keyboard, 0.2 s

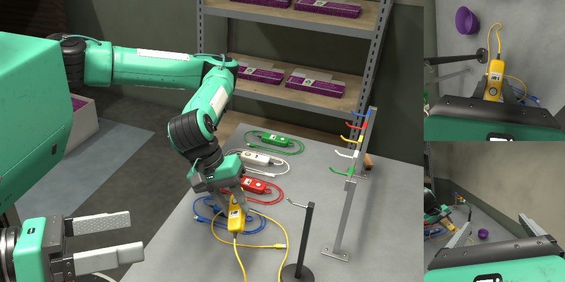R -103 396 368, 95 7 31, 31 -43 -85, 110. L 55 647 678, 45 88 -15, -84 48 27, 34. Camera 805, 0 57 82, 100 -1 0

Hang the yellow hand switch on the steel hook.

L> d2 r6 s1 i4 e7 l2 x34
